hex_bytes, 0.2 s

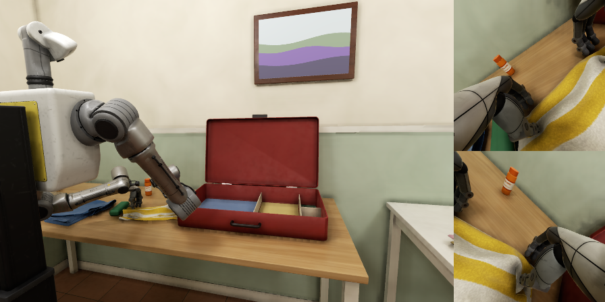R -305 481 1301, 0 100 0, -2 0 100, 39, tips 14 23 134, 25 78 136, 6 78 136, -11 79 131. L -516 483 1288, 0 100 1, -8 1 -100, 40, tips 14 -22 134, 25 -79 135, 6 -78 136, -12 -79 131. Base. Camera 509, 0 14 99, 100 2 0

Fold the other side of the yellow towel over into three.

8008008008008008009EB8008008008008008008008008008008008008008008008008008009DB800800800801814804800800800800800800800800800
